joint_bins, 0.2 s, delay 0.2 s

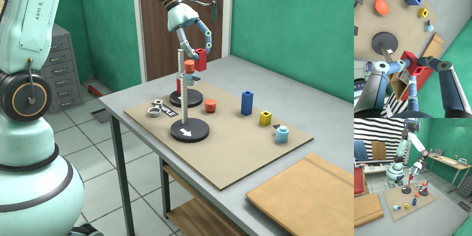R joints 0 10 101 -39 65 121, 444 -145 253, 0 -57 -82, -20 -80 56, 22, tips 0 -16 144, 18 10 145, -18 9 146. Torso joints 227. Base. Camera -312 -800 639, 61 61 -52, 69 -72 -3

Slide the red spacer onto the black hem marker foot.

127 122 138 127 124 131 13 128 128 128 128 128 128 128 128 128 128 128 128 128
